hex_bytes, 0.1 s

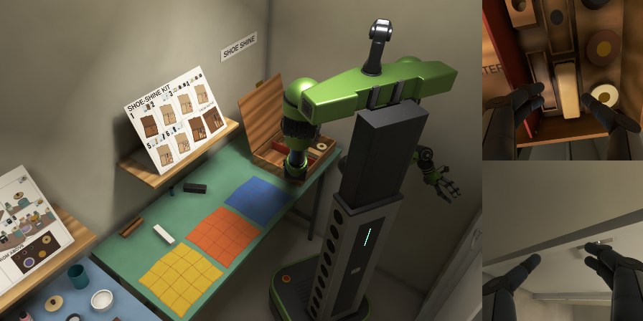R 957 1264 1208, 51 29 -81, -12 -91 -40, 66, tips 0 -42 145, 12 41 147, -12 41 146. L 382 1318 1649, -1 100 2, 79 0 61, 55, tips 0 36 146, 12 -36 147, -12 -35 147. Base. Camera 2240, 0 66 75, 100 0 0

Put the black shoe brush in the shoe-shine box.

8008008008008008007A78008008008008008008008008008246F17B78138187888AD800800800800800800800800800800800800
